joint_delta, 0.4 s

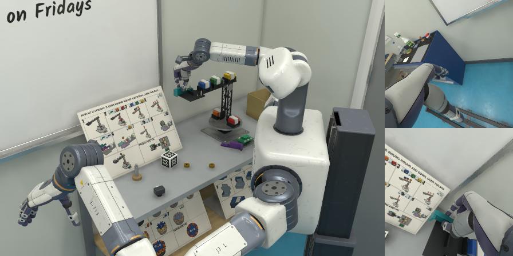R joints 23 103 -18 97 76 -65 48, 476 -614 298, 4 0 -100, 77 -64 3, 4, tips 15 33 124, 16 60 125, 7 45 63, -10 42 56, -22 42 51. L joints 80 55 -52 100 65 -91 36, 599 309 332, 0 0 -100, -100 0 0, 96, tips 15 12 123, 21 -106 124, 4 -106 125, -13 -107 122, -28 -104 102. Torso joints 629. Base. Camera 121 1047 1039, 16 -86 -48, -98 -19 1

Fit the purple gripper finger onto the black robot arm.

R500500500500500500500506t500496500i499505500m500499505r500497505l500498504
